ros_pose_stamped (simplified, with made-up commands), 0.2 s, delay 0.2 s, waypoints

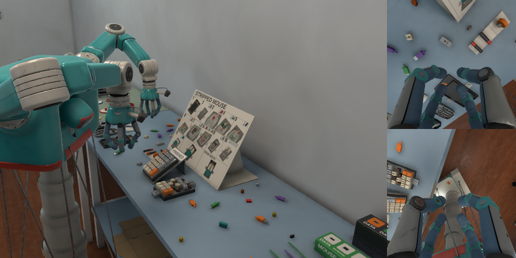R 335 -184 262, 1 -1 -100, -97 -24 0, 29, tips 0 -21 123, 22 0 123, 0 21 123, -21 0 123. L 275 402 153, 1 0 -100, 54 -84 1, 26, tips 0 20 123, 19 0 122, 0 -19 122, -19 0 122. Base. Camera 661 -1132 702, -11 92 -37, 99 12 1
right_pose: {position: {x: 0.3350, y: -0.1840, z: 0.2619}, orientation: {x: 0.787, y: -0.617, z: 0.005, w: 0.001}}
right_gripper: {position: 0.0291}
right_thumb: {thumb_x: 0.0000, thumb_y: -0.0213, thumb_z: 0.1232}
right_index: {index_x: 0.0216, index_y: 0.0000, index_z: 0.1229}
right_middle: {middle_x: 0.0000, middle_y: 0.0212, middle_z: 0.1233}
right_ring: {ring_x: -0.0211, ring_y: 0.0000, ring_z: 0.1231}
left_pose: {position: {x: 0.2747, y: 0.4016, z: 0.1531}, orientation: {x: 0.960, y: 0.281, z: 0.003, w: 0.002}}
left_gripper: {position: 0.0261}
left_thumb: {thumb_x: 0.0000, thumb_y: 0.0203, thumb_z: 0.1228}
left_index: {index_x: 0.0190, index_y: 0.0000, index_z: 0.1221}
left_middle: {middle_x: 0.0000, middle_y: -0.0192, middle_z: 0.1223}
left_ring: {ring_x: -0.0189, ring_y: 0.0000, ring_z: 0.1221}
base: {forward: 0.0000, left: 0.0000, turn_left: 0.000}

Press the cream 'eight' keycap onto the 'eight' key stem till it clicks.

right_pose: {position: {x: 0.3357, y: -0.1835, z: 0.2615}, orientation: {x: 0.785, y: -0.619, z: 0.003, w: -0.002}}
right_thumb: {thumb_x: 0.0000, thumb_y: -0.0208, thumb_z: 0.1232}
right_index: {index_x: 0.0213, index_y: 0.0000, index_z: 0.1228}
right_middle: {middle_x: 0.0000, middle_y: 0.0219, middle_z: 0.1229}
right_ring: {ring_x: -0.0210, ring_y: 0.0000, ring_z: 0.1231}
left_pose: {position: {x: 0.2359, y: 0.4507, z: 0.1099}, orientation: {x: 0.944, y: 0.329, z: 0.002, w: 0.002}}
left_gripper: {position: 0.0288}
left_thumb: {thumb_x: 0.0000, thumb_y: 0.0218, thumb_z: 0.1230}
left_index: {index_x: 0.0215, index_y: 0.0000, index_z: 0.1226}
left_middle: {middle_x: 0.0000, middle_y: -0.0217, middle_z: 0.1229}
left_ring: {ring_x: -0.0215, ring_y: 0.0000, ring_z: 0.1226}
base: {forward: -0.0009, left: 0.0000, turn_left: 0.000}
